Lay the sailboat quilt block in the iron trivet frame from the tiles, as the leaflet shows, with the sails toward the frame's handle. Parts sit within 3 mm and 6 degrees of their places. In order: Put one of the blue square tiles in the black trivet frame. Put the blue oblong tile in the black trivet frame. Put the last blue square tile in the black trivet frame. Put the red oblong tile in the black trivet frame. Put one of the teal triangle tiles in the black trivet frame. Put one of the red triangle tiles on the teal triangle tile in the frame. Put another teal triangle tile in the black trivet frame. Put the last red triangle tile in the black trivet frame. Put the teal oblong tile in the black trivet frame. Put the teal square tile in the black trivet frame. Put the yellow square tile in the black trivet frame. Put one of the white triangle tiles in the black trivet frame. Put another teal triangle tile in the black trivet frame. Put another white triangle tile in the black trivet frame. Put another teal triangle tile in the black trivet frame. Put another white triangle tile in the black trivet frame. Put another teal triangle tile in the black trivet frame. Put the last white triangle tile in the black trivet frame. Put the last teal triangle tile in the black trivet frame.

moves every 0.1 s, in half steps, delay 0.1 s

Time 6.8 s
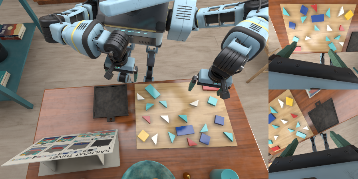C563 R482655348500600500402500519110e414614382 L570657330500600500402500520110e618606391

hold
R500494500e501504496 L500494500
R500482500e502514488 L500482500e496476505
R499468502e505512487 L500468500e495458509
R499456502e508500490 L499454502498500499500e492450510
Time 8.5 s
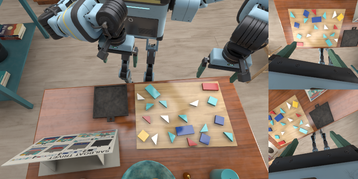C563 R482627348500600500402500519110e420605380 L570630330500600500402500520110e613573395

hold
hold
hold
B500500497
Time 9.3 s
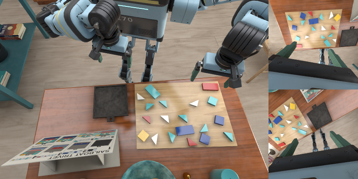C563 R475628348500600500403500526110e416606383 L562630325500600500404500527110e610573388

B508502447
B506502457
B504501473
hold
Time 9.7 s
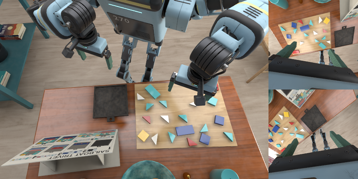C563 R458628349500600500408501540110e405606394 L540630313500600500409500541110e597573368

hold
hold
hold
hold
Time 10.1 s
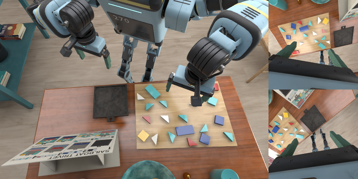C563 R458628350500600500408500540110e404606395 L540630313500600500409500541110e596573367

R487500505e485492508 L512514499500500500460
R472500513e467478520 L528530501500500500460
R458498519e452470533 L544548503500500500460
R447498524e445466540 L558560505500498500472
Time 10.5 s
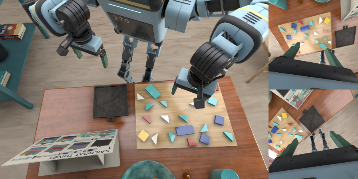C563 R453628351500600499408500540110e400604397 L544634313500600500409500541080e598575367

R438502527e443472544 L568574506
R434498529e442466552 L570574504
R432498530e443468556 L570576504500498500500
R432498530e449468561 L572578504500496500500e527530511
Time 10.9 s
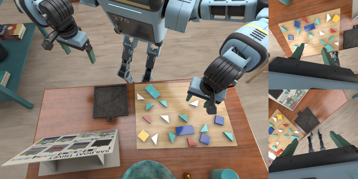C563 R439628357500600499409500540110e387597407 L559651314499600500408499540060e610586370

R432500530e453472561 L572576504e550580524
R432502530e458490552 L570574506498498498500
R449498524 L558564505500496498500
R462494518 L542542501
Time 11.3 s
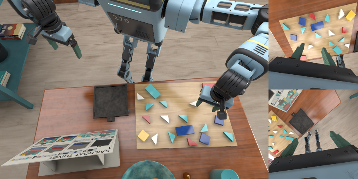C563 R425628364500600499409501540110e376592420 L574667315500600500408500538060e621603375

R464502514 L536540504e520594516
R462502516 L534540502e514640518
R451500521 L548556503500498500500e503652525
R439498527 L566570506500496500500
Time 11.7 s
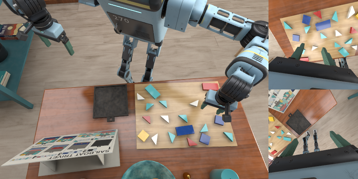C563 R416628368500600499408501540110e371594426 L582676315499600500407499538060e625625379

R432500530e469496559 L576578509
R432500532e473492559 L574576506500496498500
R432498530e476502552 L574578506500496498500
R434500529 L572576504
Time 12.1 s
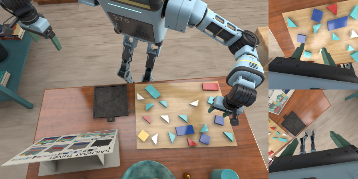C563 R401628375500600499408501540110e365594438 L598694317499600500406499535060e625646387

R441500525 L564570503500498498500
R449502522 L554564504
R462500518 L538556502
R475500511 L526546501
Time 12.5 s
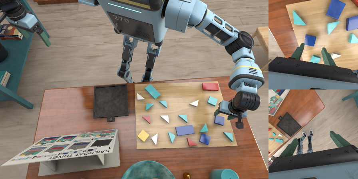C563 R389628380500600499409501540110e360597447 L612709317500600501406500534060e625652393

R487500505 L514532500
L504522500
L500510500
L500502500
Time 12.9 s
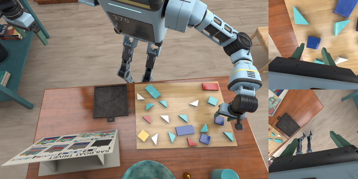C563 R386628381500600500409500540110e359598449 L614716318500600500406500534060e624654394

hold
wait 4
L501514494500498500500
L499528488498498502500
L499530492
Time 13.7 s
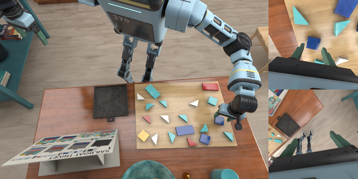C563 R386628381500600500409500540110e359598449 L614717317500600500406500533060e624655393

L498526498500500500500
L498516500
L500508500
hold
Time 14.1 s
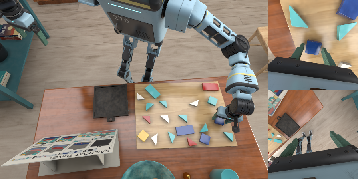C563 R387628381500600500409500540110e359598449 L614722316500600500405500533060e622657392

hold
hold
L500500500500500500484
hold
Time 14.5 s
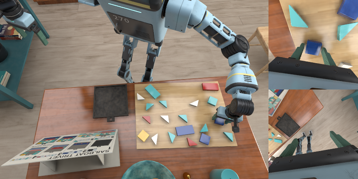C563 R387628381500600500409500540110e359598449 L614722316500600500405500533060e622657392

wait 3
L500500500500500500495
hold
hold
L498484500
L492464503
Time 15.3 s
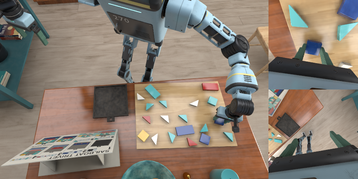C563 R386628381500600500409500540110e359598449 L614723316500600500405500533047e622657392

L473450511
L449448520500502500500
L426460528500506500500
L410476532500510500500
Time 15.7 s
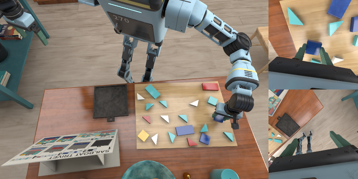C563 R387628381500600500409500540110e359598449 L608713318500600499406500533047e624655394

L403490535502514500500
L401498535502516500500
L401500537500520502500
L401500537500524502500
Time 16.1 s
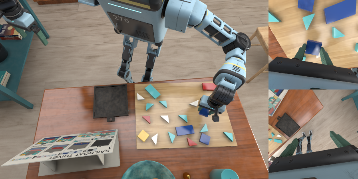C563 R386628381500600500409500540110e359598449 L587710326501600500409501542047e624656394

L401500537500526500500
L401498535500528500500
L399500535500532502500
L399500537500532502500e457546467
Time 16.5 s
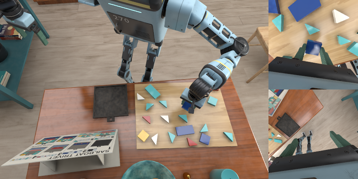C563 R386628381500600500409500540110e359598449 L565710335501600499419501559047e620658388

L401498537502532502500e448552466
L399498537502532500500e447532452
L399498535500532500500e448512442
L401500537500532500500e445508439
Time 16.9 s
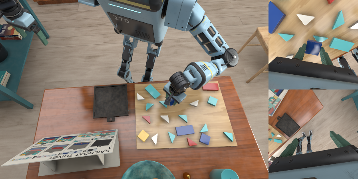C563 R387627381500600499409500540110e359598449 L543710343500600500436500577047e610667379

L401500537500532502500e438508441
L403500537500530502500e430506440
L401500539500530500500e420502439
L401498537502530500500e414500442
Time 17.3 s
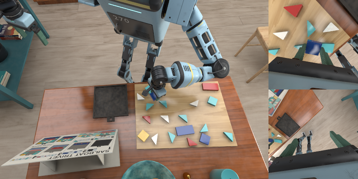C563 R387628381500600500409500540110e359598449 L521710351500600499457501590047e595669366

L401498537502528500500e407498449
L403500539500526500500e405492451
L403500537500522502500e400490460
L405502537500518500500e399492470
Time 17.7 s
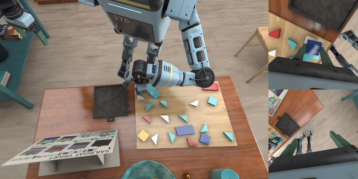C563 R386628381500600500409500540110e359598449 L499710360500600500477500597047e574668354

L412504534500516500500e406492479
L422510529500512502500e420500493
L443520522500508502500
L462526516500506500500
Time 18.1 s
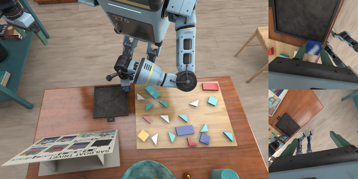C563 R386628381500600500409500540110e359598449 L480712367500600500489500599047e554667349

L481524508
L494518501
L500510500
hold
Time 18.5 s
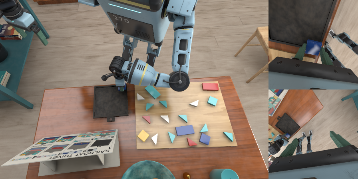C563 R386628381500600500409500540110e359598449 L474717369500600500492500600047e548669351

L500500500
hold
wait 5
L494504497
L490508497
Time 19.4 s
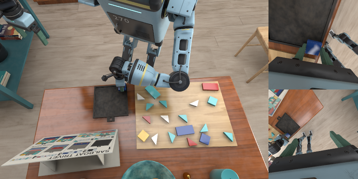C563 R386628381500600500409500540110e359598449 L474717369500600500492500600047e549669351

L492514499
L498518500
L500518500
L500514498502500502500
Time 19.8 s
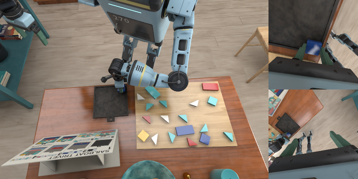C563 R386628381500600500409500540110e359598449 L473721369500600500492500600047e547670352

L500510500
L500508500500500500500
L502506500
L502506502
